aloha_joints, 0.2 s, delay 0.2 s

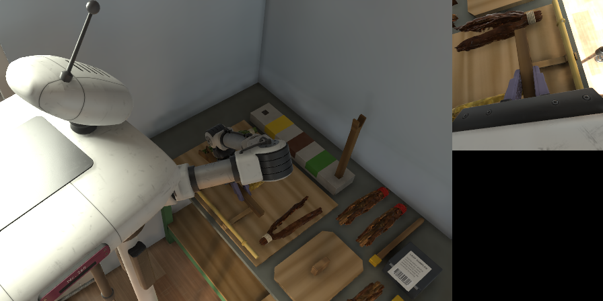R joints 46 106 -121 126 83 -97 -2, 584 -98 72, -10 -65 -75, -99 17 -1, 21. Torso joints 682. Base. Camera -89 -587 1289, 49 42 -77, 67 -74 2
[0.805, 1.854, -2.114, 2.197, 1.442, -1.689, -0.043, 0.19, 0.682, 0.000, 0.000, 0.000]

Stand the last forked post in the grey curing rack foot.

[0.859, 1.889, -1.877, 2.095, 1.544, -1.573, -0.228, 0.00, 0.683, 0.000, 0.000, 0.000]
